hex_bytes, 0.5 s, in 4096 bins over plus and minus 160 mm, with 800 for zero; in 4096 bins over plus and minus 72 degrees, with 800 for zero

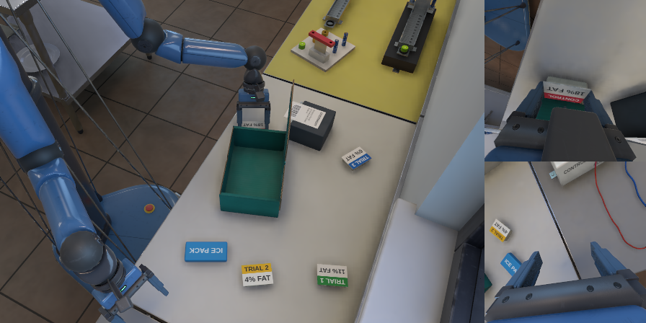R -213 931 283, 39 90 -20, -64 11 -76, 94. L 36 1039 902, 0 90 -44, 100 0 0, 77. Base. Camera 1900, 0 81 59, 100 0 0

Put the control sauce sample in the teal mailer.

8008008008008008000006FC8155F280F7FF8103C4800800800
